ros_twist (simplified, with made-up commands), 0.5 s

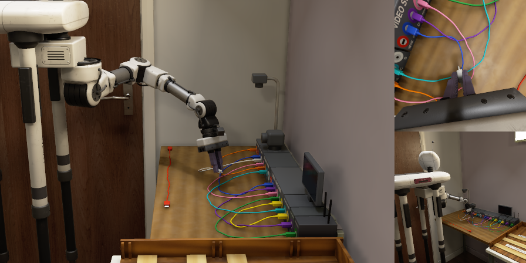R 710 36 83, 21 -28 -94, -80 -61 0, 12. Base. Camera 590 -1668 728, 2 96 -28, 100 -2 1

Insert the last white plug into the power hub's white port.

twist: {linear: {x: 0.103, y: 0.029, z: -0.001}, angular: {x: 0.00, y: -0.02, z: 0.72}}
gripper: {position: 0.000}
cmd_vel: {linear: {x: 0.000, y: 0.000}, angular: {z: 0.000}}
